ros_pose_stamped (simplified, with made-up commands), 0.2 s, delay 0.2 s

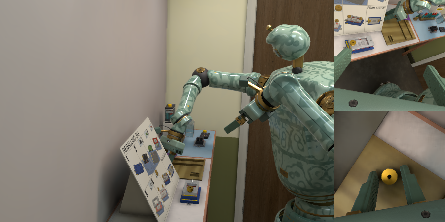R 592 -204 734, 39 18 -90, 41 -91 -1, 34. L 438 181 1025, 24 -76 -60, -79 -52 34, 110. Camera 911 1238 1307, -22 -95 -22, -98 22 2
right_pose: {position: {x: 0.5922, y: -0.2041, z: 0.7344}, orientation: {x: -0.954, y: -0.202, z: -0.216, w: 0.049}}
right_gripper: {position: 0.0337}
left_pose: {position: {x: 0.4384, y: 0.1808, z: 1.0249}, orientation: {x: 0.819, y: -0.360, z: 0.295, w: 0.336}}
left_gripper: {position: 0.1100}

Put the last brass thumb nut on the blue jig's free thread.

right_pose: {position: {x: 0.5918, y: -0.2045, z: 0.7335}, orientation: {x: -0.953, y: -0.206, z: -0.216, w: 0.050}}
right_gripper: {position: 0.0197}
left_pose: {position: {x: 0.4383, y: 0.1808, z: 1.0250}, orientation: {x: 0.819, y: -0.360, z: 0.295, w: 0.336}}
